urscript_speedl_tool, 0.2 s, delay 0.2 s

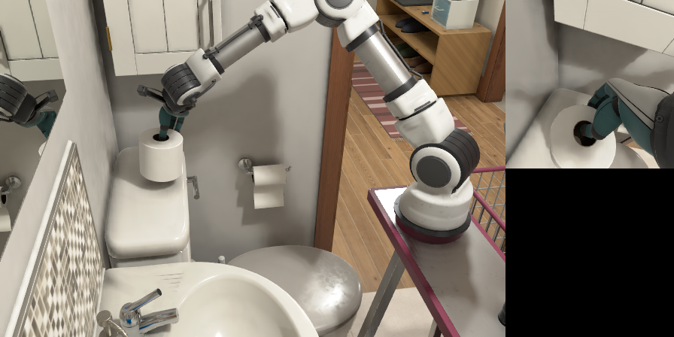R -231 640 1119, -32 95 0, 3 1 100, 27, tips 15 24 124, 21 66 125, 4 66 126, -13 62 121. Camera 1634, 0 55 83, 100 0 0

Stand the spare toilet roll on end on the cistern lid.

speedl(in_tool([0.017, -0.014, 0.105, -0.01, 0.00, -0.04]), a=5)
rq_move(223)
set_thumb([0.000, 0.000, 0.000])
set_index([0.000, 0.000, 0.000])
set_middle([0.000, 0.000, 0.000])
set_ring([0.000, 0.000, 0.000])
